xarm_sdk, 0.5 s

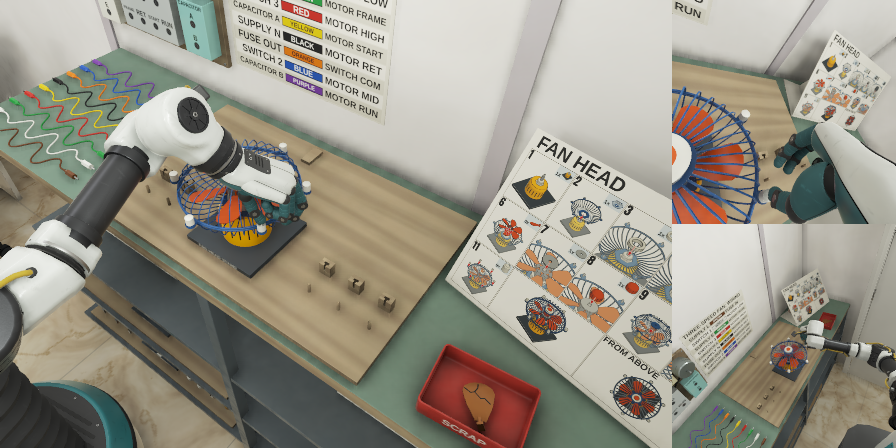R 425 -567 166, 0 0 -100, 57 -82 0, 22, tips 15 29 124, 24 65 125, 7 65 125, -10 40 66, -21 40 59. Base. Camera -34 -890 731, 62 29 -72, 44 -90 1
arm.set_servo_cartesian([425.4, -566.6, 165.9, 179.9, 0.0, 35.1])
arm.set_gripper_position(192)
arm.move_thumb(14.7, 28.6, 123.9)
arm.move_index(23.6, 65.2, 125.1)
arm.move_middle(6.7, 65.4, 124.8)
arm.move_ring(-10.1, 40.1, 65.8)
arm.move_little(-21.4, 39.6, 59.0)
base.move(0.0, 0.0, 0.0)

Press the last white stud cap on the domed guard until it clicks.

arm.set_servo_cartesian([426.6, -567.6, 164.8, 179.8, -0.1, 35.2])
arm.set_gripper_position(196)
arm.move_thumb(14.9, 27.9, 124.2)
arm.move_index(23.6, 65.9, 125.1)
arm.move_ring(-10.2, 40.3, 65.4)
arm.move_little(-21.1, 39.6, 59.1)
